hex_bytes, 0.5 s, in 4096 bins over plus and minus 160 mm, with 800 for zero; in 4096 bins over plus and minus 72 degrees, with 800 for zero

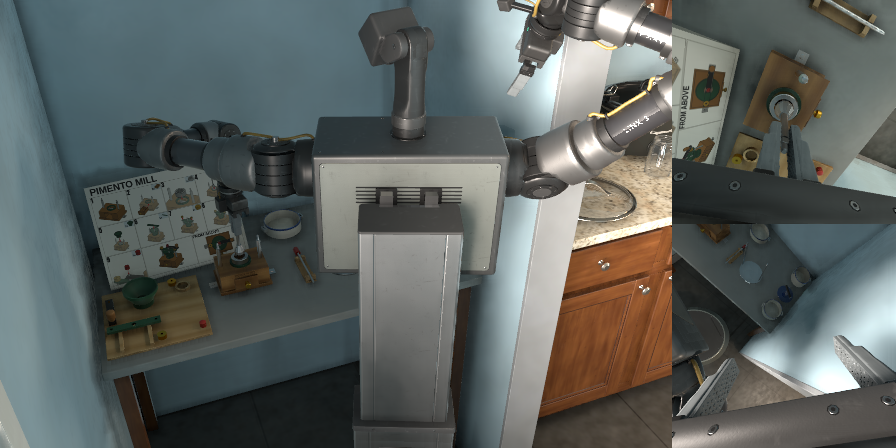R 355 487 1300, -17 83 53, 27 -48 84, 110. L -310 1027 1545, 0 100 0, 52 0 -86, 9. Base. Camera 1201, -2 55 84, 100 3 0

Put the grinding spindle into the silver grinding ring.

8008008008008008000007EE80087E800800800FFF800800800
